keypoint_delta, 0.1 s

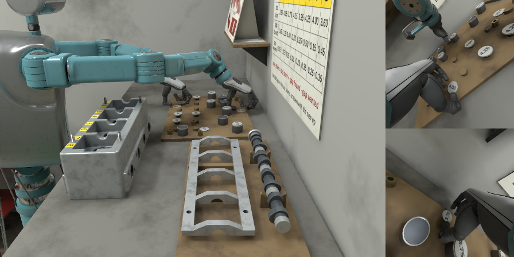R 166 416 1177, 4 100 -1, 98 -4 -18, 23, tips 16 20 107, 17 74 107, 6 44 74. L -79 416 1266, 4 100 0, -100 4 1, 23, tips 17 -20 106, 17 -74 107, 6 -43 74. Base. Camera 430, -2 38 93, 100 4 0

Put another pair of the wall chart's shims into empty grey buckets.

R501506500505501500496501502t500500500i500499500m500500500 L500507500496500499505499499t500500501i499500500m500500500 B500500500
